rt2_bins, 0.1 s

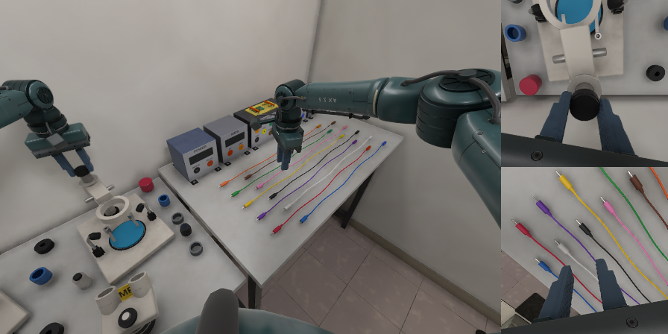R 593 -164 962, 0 0 -100, 99 12 0, 28. L 604 406 983, 0 0 -100, -39 92 0, 32. Base. Camera 113 -10 1371, 75 -9 -65, -12 -99 0

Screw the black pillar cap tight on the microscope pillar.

0 128 128 128 128 128 128 191 128 128 128 128 128 127 253 128 128 128
